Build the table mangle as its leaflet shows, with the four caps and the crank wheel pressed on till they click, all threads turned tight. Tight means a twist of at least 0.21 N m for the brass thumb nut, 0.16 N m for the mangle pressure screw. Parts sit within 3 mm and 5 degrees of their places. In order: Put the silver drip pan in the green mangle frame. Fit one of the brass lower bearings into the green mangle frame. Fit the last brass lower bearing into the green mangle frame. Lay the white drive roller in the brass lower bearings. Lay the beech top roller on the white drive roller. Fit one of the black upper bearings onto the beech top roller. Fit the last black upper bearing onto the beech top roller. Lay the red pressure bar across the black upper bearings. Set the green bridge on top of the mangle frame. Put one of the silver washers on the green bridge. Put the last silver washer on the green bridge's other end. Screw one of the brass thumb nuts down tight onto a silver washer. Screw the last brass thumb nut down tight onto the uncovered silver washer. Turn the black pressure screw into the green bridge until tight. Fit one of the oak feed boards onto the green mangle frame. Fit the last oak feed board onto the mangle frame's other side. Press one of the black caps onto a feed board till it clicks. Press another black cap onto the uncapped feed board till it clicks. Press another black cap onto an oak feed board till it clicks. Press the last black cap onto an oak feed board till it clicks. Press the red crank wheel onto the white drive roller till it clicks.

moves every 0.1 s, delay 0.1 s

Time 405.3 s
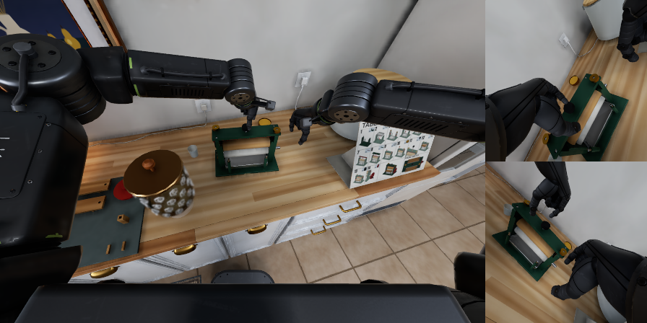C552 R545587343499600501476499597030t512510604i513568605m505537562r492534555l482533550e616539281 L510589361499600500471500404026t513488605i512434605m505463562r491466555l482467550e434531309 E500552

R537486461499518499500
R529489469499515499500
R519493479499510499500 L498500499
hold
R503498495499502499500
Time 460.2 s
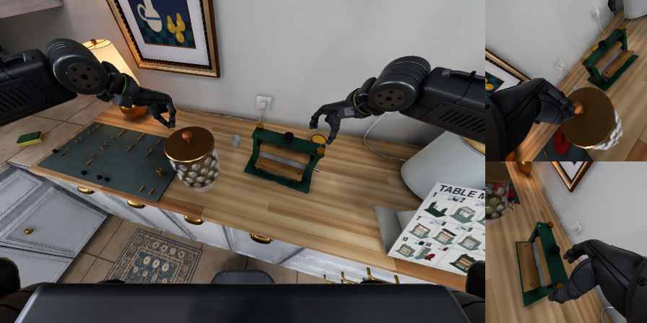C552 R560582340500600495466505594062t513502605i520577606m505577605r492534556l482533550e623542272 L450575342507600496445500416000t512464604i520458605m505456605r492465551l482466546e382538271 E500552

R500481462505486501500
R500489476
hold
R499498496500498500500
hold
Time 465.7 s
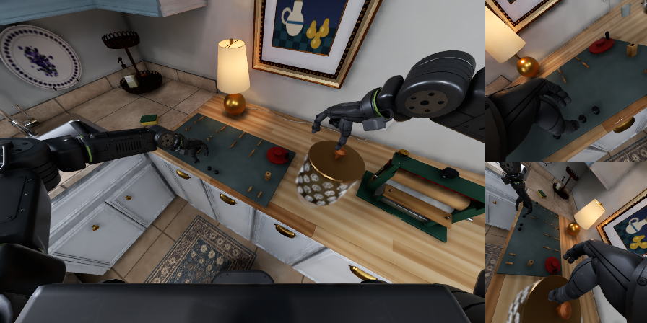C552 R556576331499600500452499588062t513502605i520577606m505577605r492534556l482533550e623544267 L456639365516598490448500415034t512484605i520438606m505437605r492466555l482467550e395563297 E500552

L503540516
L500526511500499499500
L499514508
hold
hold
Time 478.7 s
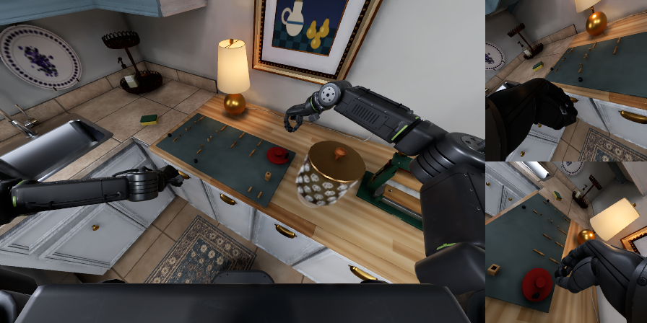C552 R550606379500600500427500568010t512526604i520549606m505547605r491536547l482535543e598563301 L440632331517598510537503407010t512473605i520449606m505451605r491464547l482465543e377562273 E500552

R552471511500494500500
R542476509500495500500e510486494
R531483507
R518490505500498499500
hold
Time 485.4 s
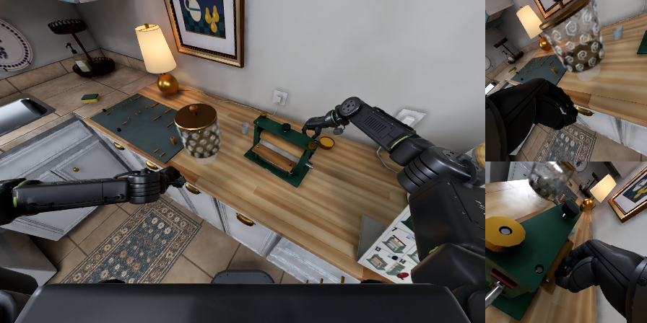C552 R572627382499600501421498561010t513526605i519550606m505548605r491536547l482535543e600572297 L443632328518598510537503407010t512473605i520448606m506451605r491464547l482465543e381561270 E500552

hold
hold
hold
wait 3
R501498497
R501497496
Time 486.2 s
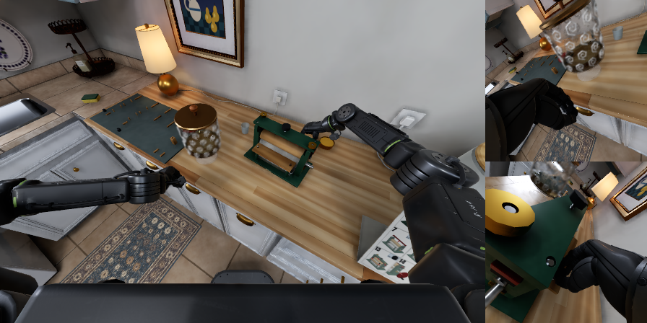C552 R572631383499600501421498561010t513526605i521549606m505548606r491536547l482535543e599574297 L443632328518598510537503407010t512473605i520448606m506451605r491464547l482465543e381561270 E500552

R501497495
hold
hold
hold
hold
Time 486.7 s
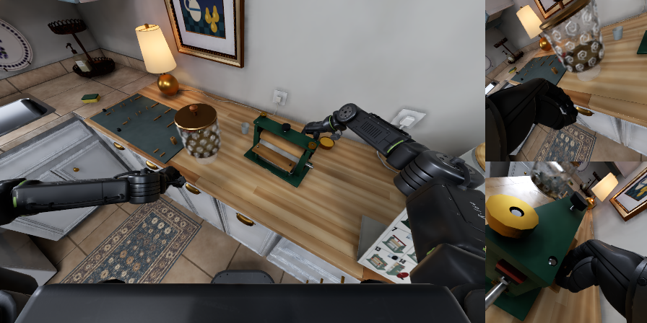C552 R573631382499600502421498561010t513526605i521549606m505548606r491536547l482535543e600573296 L443632328518598510537503407010t512473605i520448606m506451605r491464547l482465543e381561270 E500552

R500501499
R500503499
R499505499
R499506499
R499506500
R500506500
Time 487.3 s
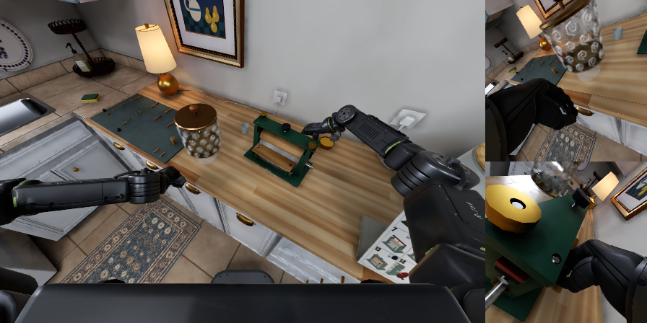C552 R572633382499600501421498561010t513526605i521549606m505548606r491536547l482535543e600574297 L443632328518598510537503407010t512473605i520448606m506451605r491464547l482465543e381561270 E500552

R500506499
R500506499
R500506499
R500506499
R499506498
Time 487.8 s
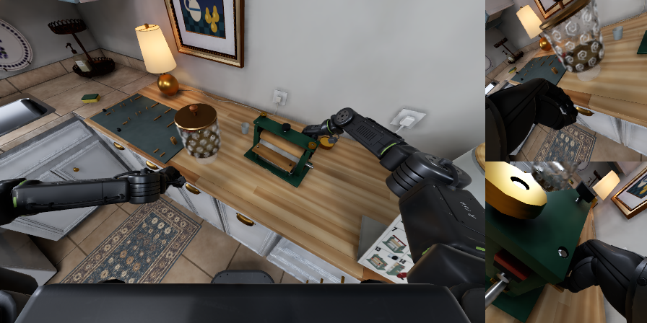C552 R572636382499600501421498561010t513526605i521549606m505548606r491536547l482535543e598576297 L443632328518598510537503407010t512473605i520448606m506451605r491464547l482465543e381561270 E500552

R499506498
R500506498
R500503498
hold
hold
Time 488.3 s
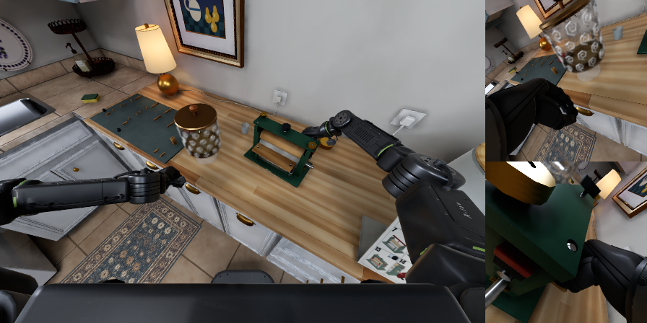C552 R572638382499600501421498561010t512526604i521549606m505548606r491536547l482535543e597577297 L443632328518598510537503407010t512473605i520448606m506451605r491464547l482465543e381561270 E500552

R500500498t504518494i496484493m500495498
R500502498t504519494
R500504498i496483493
R500505498
R500507498t504519493
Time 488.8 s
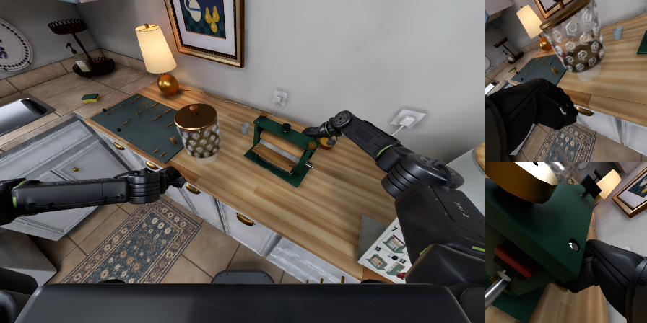C552 R572639383498600502421498561010t512526605i519549606m505547605r491536547l482535543e597577298 L443632328518598510537503407010t512473605i520448606m506451605r491464547l482465543e381561270 E500552

R500509498
R501509498
R501509498500499500500
hold
R501500500500500500500t504521492i499488495m500491495
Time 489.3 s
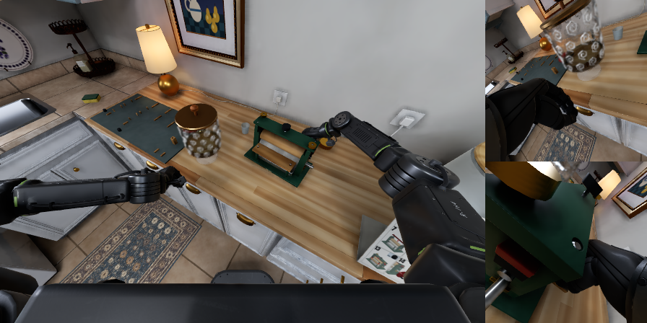C552 R573639383498600502420497561010t511526604i519549606m505547605r491536547l482535543e596578299 L443632328518598510537503407010t512473605i520448606m506451605r491464547l482465543e381561271 E500552

R501500499
hold
hold
hold
hold
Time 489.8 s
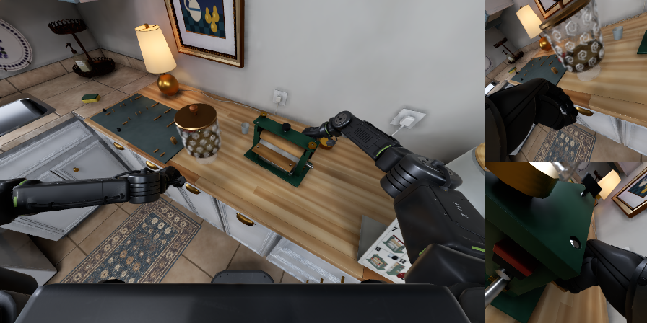C552 R572639383498600502421497561009t512526604i520549606m506547605r491536547l482535543e596578298 L443632328518598510537503407010t512473605i520448606m506451605r491464547l482465543e381561270 E500552

R500499497 Lm499505498
R500497497
hold
hold
hold
Rt502516495i498490497m499494497 L508499503
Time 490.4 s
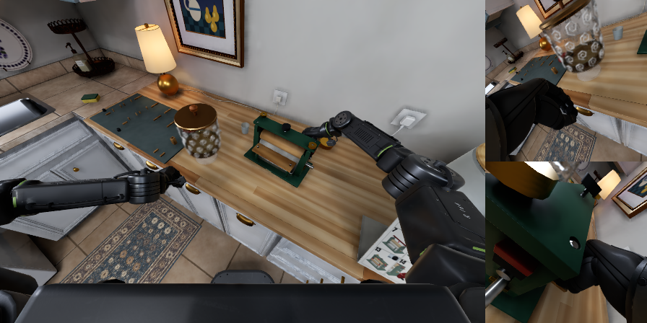C552 R572639382498600502421497561010t512526604i520549606m506547605r491536547l482535543e597578297 L443632327518598510537503407010t512473605i520448606m505451605r491464547l482465543e381561269 E500552

Rt501506499i499496499m500498499 L516499509
Rt500499500i500501500m500501500 L527499517
Rt500499500 L534499523
Rt500498500i500502500m500501500 L540499526
Rt500498499m500502499 L542499527e536505543
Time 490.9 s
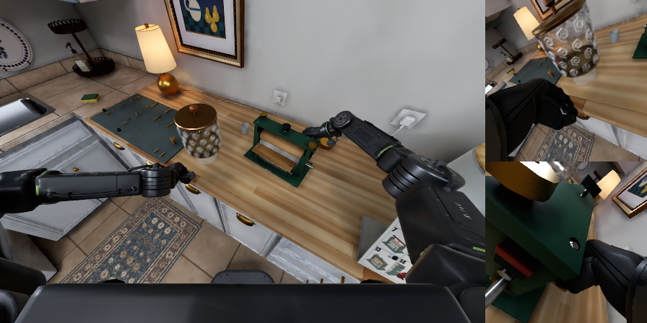C552 R572638382498600502421497561013t512524604i520551606m506549606r491536547l482535543e597578297 L450632333518598510537502407010t512473605i520448606m505451605r491464547l482465543e386563278 E500552

Rt501495499i500507499m500507499r500499501l500500501 L543499528e538503541
Rt501494500i500508499m500511499r500498503 L542498528e539504537
Rt501497501m500509500r500499505l500498504 L542498528e540503534
Ri500503500m500504501r500499504l500499503 L542498528
Rl501499505 L542498528501499500500
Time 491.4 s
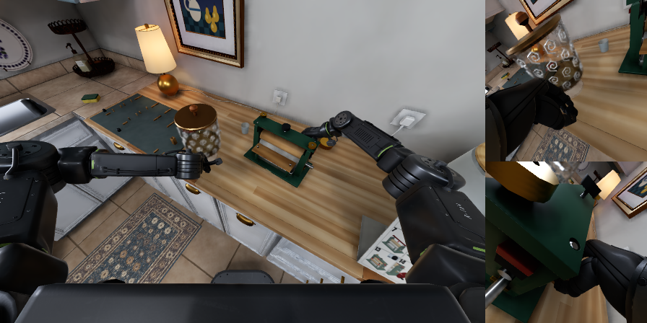C552 R572638382498600502421497561028t512518604i520559605m506559605r491534550l481534544e597578297 L468632345517598509537502407010t512473605i520448606m505451605r491464547l482465543e401565295 E500552

Rr500500502 L542498528
Rl501499503 L542499528
R499498498r500500502l500500501 L542499528e545503520
R499493498r500500502l500500501 L542499528e546502518
R500487498 L541498528e546502515
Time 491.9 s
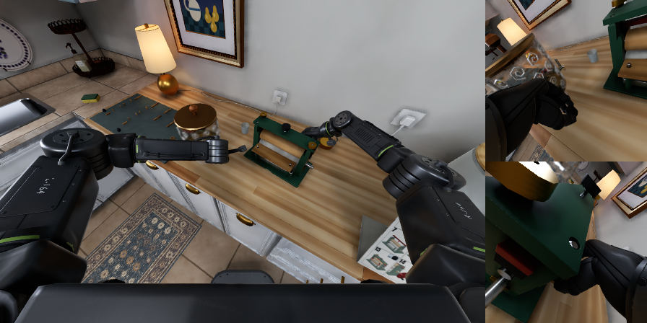C552 R572638382498600502421497561028t512519605i520560606m506560606r491534554l482533549e597577297 L486632358517598510538502408010t512473605i520448606m505451605r491464547l482465543e419567306 E500552

R503479499 L541498528e547504512
R507472500r500500501 L541498528e548505509
R512467502 L541499527e551505507
R515464503 L540499527
R515463503 L537499525
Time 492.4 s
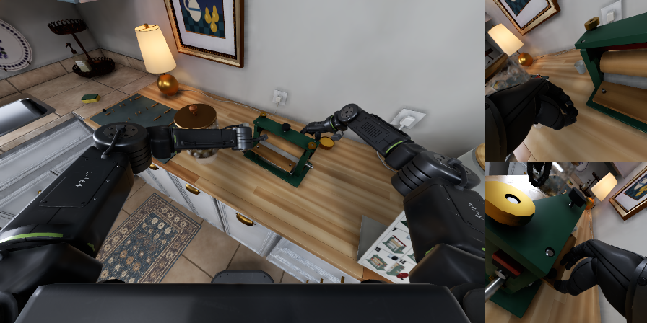C552 R575630383498600502421497561028t512519605i520560606m506560606r491534555l482533550e599574296 L503632371517598509538502407010t513473605i520448606m505451605r491464547l482465543e439568311 E500552

R515462503 L533498522
R514466502 L526498518
R512471501 L518498513
R507480500 L510499507
hold
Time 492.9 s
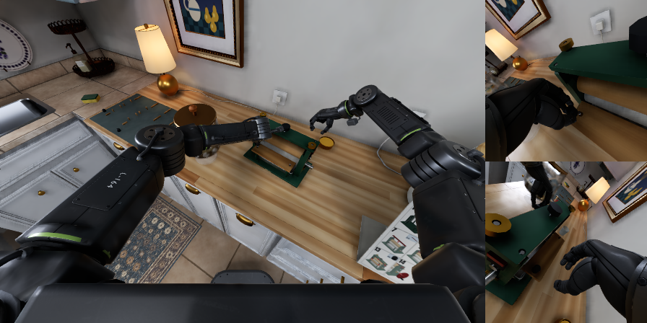C552 R581616385498600502421497561028t512519605i520560606m506560606r491534556l482533550e600567297 L517631380517598509538502407010t513473605i520448606m505451605r491464547l482465543e457570311 E500552

hold
hold
hold
Lt502483494
hold
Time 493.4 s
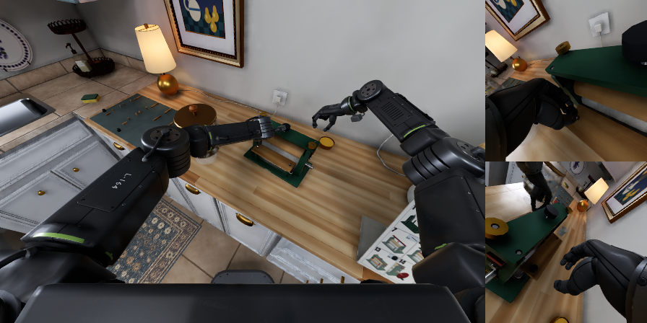C552 R582613385498600502421497561028t512519605i520560606m506560606r491534556l482533550e600566297 L518631381517598510538503408010t513473605i520448606m505451605r491464547l482465543e459570311 E500552

hold
R498499498 L498498497
L498497496
hold
R498499497
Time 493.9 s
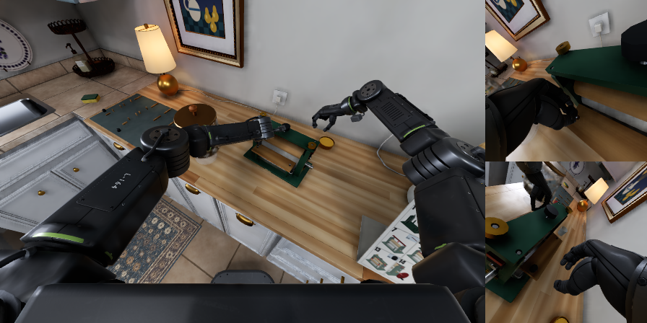C552 R582613385498600502421497561028t512519605i520560606m506560606r491534556l482533550e600566298 L518631381517598510538503408010t512473605i520448606m505451605r491464547l482465543e459570311 E500552

hold
hold
hold
L498502500e504507498
L497505501e504510497
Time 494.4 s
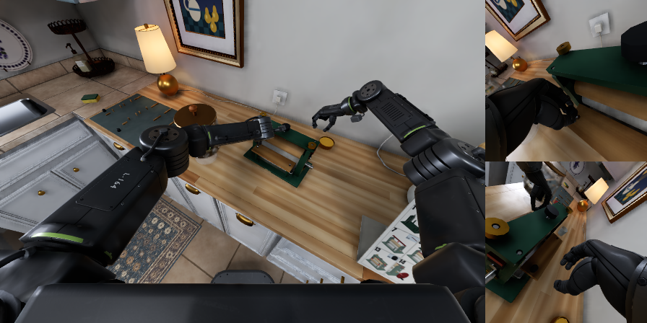C552 R582614385498600502421497561028t512519605i520560606m506560606r491534556l482533550e601566297 L518631381517598510538503408010t512473605i520448606m505451605r491464547l482465543e458570311 E500552

L497506501
hold
hold
hold
hold
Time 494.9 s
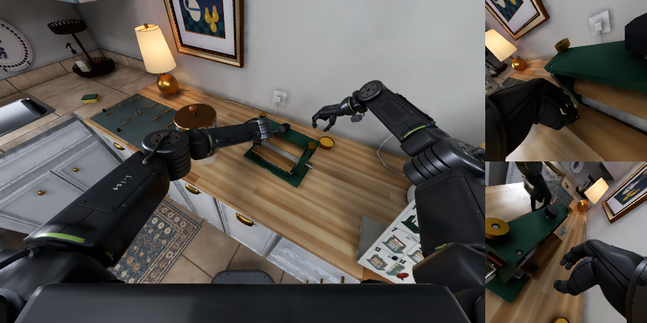C552 R582614385498600502421497561028t512519605i520560606m506560606r491534556l482533550e601566297 L518633381517598510538503408010t512473605i520448606m505451605r491464547l482465543e459572310 E500552

L499500498
L499502499
L499504499e505508497
L499505499e505511496
L499506499501499500500
L499506498
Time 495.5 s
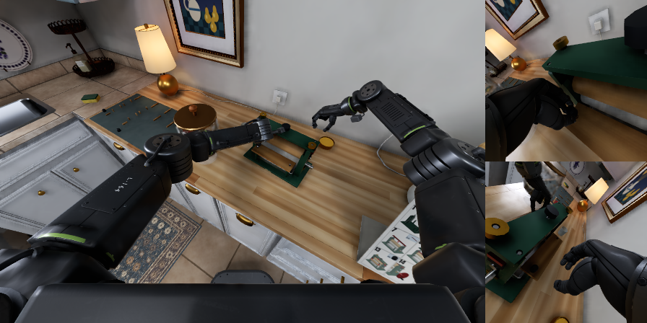C552 R582614385498600502421497561028t512519605i520560606m506560606r491534556l482533550e601566297 L518634381517598510538503408010t512473605i520448606m505451605r491464547l482465543e459574309 E500552

L499506498t504484494
L499506498
L499506499500500500500
L499506498
L499499498
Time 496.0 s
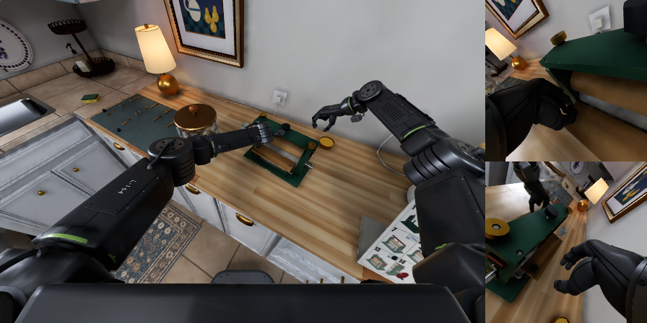C552 R582613385498600502421497561028t512519605i520560606m506560606r491534556l482533550e601566298 L518637382517598511539504408010t513473604i520449606m505451605r491464547l482465543e461576309 E500552

hold
hold
L499498499
hold
hold
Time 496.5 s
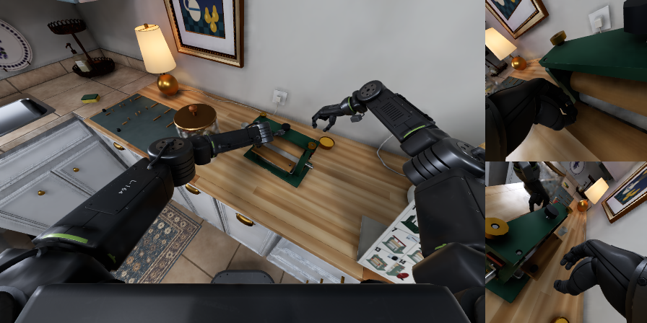C552 R582614385498600502421497561028t512519605i520560606m506560606r491534556l482533550e600566297 L518636381517598511539504408010t513473604i520449606m505451605r491464547l482465543e461576308 E500552

L499495498
L499492498
L499488498
L498488498
L498490498499500501500
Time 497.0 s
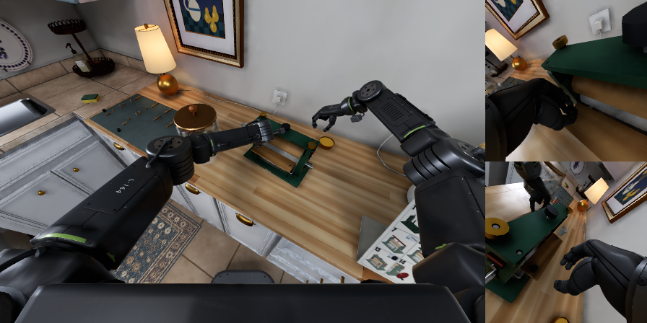C552 R582614385498600502421497561028t512519605i520560606m506560606r491534556l482533550e601566297 L518634381517598511539504408010t513473604i520449606m505451605r491464547l482465543e460576309 E500552

hold
hold
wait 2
L499500499
L499502499501500501500t502484495
L499503498
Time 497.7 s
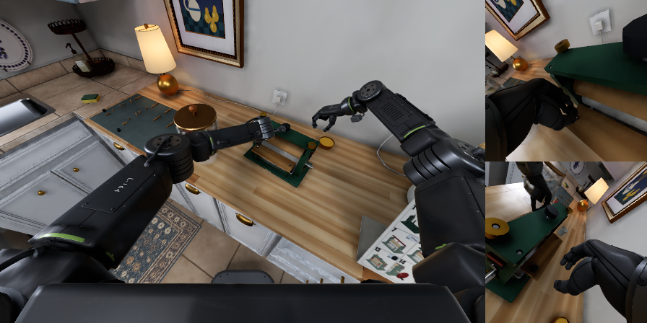C552 R582614385498600502421497561028t512519605i520560606m506560606r491534556l482533550e601566297 L518632381516598510539503408010t513473604i520449606m505451605r491464547l482465543e460574309 E500552

L499503498500500502500
L498503499500500502500
L498504499500500502500
L498504499500500502500
L498504498500500502500
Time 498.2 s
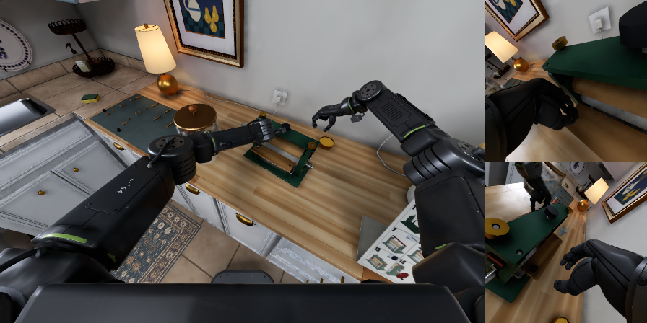C552 R582614385498600502421497561028t512519605i520560606m506560606r491534556l482533550e601566297 L518634382513599510538504408010t512473604i520449606m505451605r491464547l482465543e462575309 E500552

L498504498500500502500
L499504498
L499505498501500501500
L499505498
L499506499
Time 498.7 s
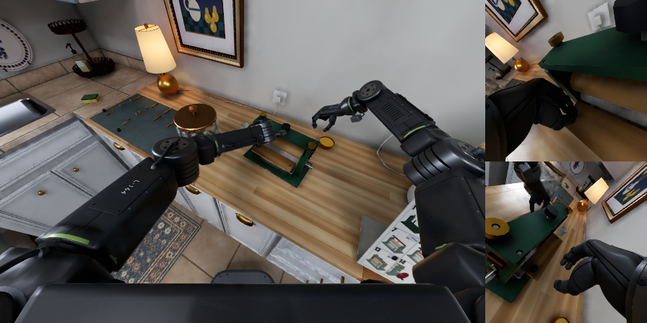C552 R582614385498600502421497561028t512519605i520560606m506560606r491534556l482533550e601566297 L518636382511599510538505408010t512473604i520449606m505451605r491464547l482465543e463576308 E500552

L499506499500500500500
L499499498
L499496499
hold
hold
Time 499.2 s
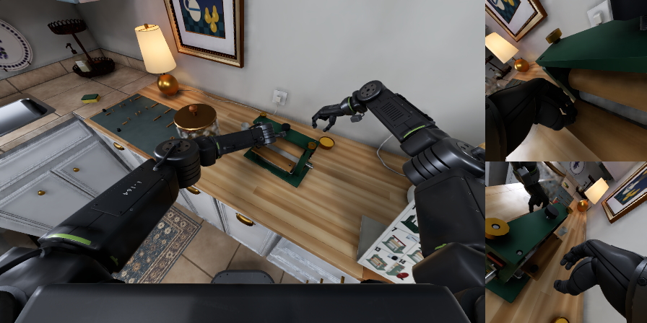C552 R582614385498600502421497561028t512519605i520560606m506560606r491534556l482533550e601566297 L518637382510599510538506408010t511473604i520449606m505451605r491464547l482465543e464577308 E500552

hold
hold
L499495499t504486496i498511496m500504498
L498491499
L498488499
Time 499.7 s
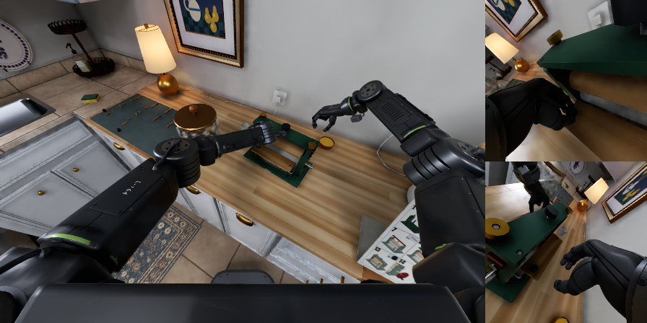C552 R582614385498600502421497561028t512519605i520560606m506560606r491534556l482533550e601566297 L518637382511599510538506408010t511473604i520449606m505451605r491464547l482465543e464577308 E500552

L497488499499500500500
L498491498
L498494498
Lt503484495i498512496
hold
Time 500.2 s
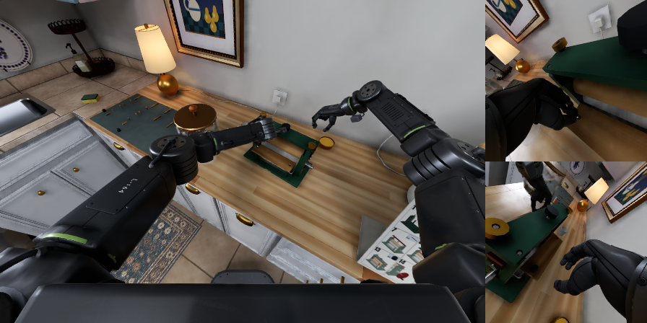C552 R582614385498600502421497561028t512519605i520560606m506560606r491534556l482533550e601566297 L518633382511599510538505408010t512473605i520449606m505451605r491464547l482465543e462575309 E500552

hold
hold
L499501498500500501500
L499504498
L499506498499500501500
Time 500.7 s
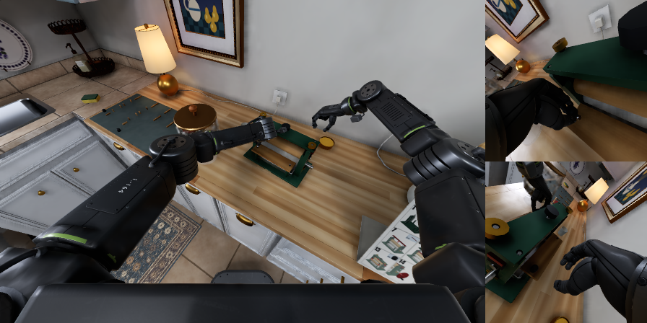C552 R582614385498600502421497561028t512519605i520560606m506560606r491534556l482533550e601566297 L517633382510599510538505408010t513473605i520449606m505451605r491464547l482465543e463575309 E500552

L499506498
L499506498
L498506499499500501500
L498506498
L498506498
